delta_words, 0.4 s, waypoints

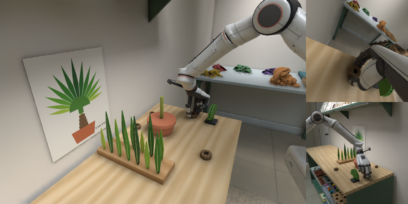R 236 491 946, 0 100 0, 70 0 72, 47, tips 22 32 176, 34 101 178, 9 101 178, -14 58 83, -30 58 75. Base. Camera 1315, 0 40 91, 100 1 0

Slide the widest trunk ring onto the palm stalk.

R left 4 up 16 near 2 close 15t501513497i499492498m500493498r499501498l500501498
